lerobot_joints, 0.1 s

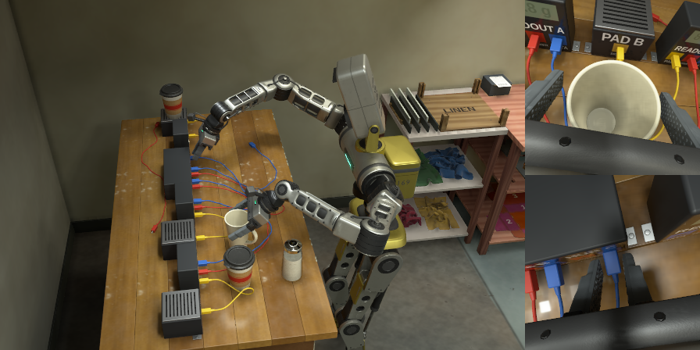R joints 115 33 -113 72 -87 64 41, 642 -223 1148, 50 -1 -86, -3 -100 0, 24. L joints 126 61 -112 114 -111 57 56, 545 241 1205, 78 -10 -62, -12 -99 0, 106. Torso joints 474. Base. Camera 649 1542 2411, -12 -78 -61, -99 15 0
{"right_j1.pos": 114.7, "right_j2.pos": 33.1, "right_j3.pos": -112.8, "right_j4.pos": 72.1, "right_j5.pos": -86.9, "right_j6.pos": 64.5, "right_j7.pos": 40.7, "right_grip.pos": 22, "left_j1.pos": 125.9, "left_j2.pos": 60.7, "left_j3.pos": -112.0, "left_j4.pos": 114.4, "left_j5.pos": -111.0, "left_j6.pos": 56.7, "left_j7.pos": 55.5, "left_grip.pos": 97, "t1.pos": 474.3, "forward.pos": 0.0, "left.pos": 0.0, "turn_left.pos": 0.0}

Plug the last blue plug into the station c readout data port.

{"right_j1.pos": 118.9, "right_j2.pos": 35.7, "right_j3.pos": -113.5, "right_j4.pos": 79.0, "right_j5.pos": -88.7, "right_j6.pos": 67.4, "right_j7.pos": 48.2, "right_grip.pos": 22, "left_j1.pos": 128.8, "left_j2.pos": 61.6, "left_j3.pos": -109.9, "left_j4.pos": 115.0, "left_j5.pos": -106.9, "left_j6.pos": 60.3, "left_j7.pos": 53.2, "left_grip.pos": 97, "t1.pos": 474.3, "forward.pos": 0.0, "left.pos": 0.0, "turn_left.pos": 0.0}
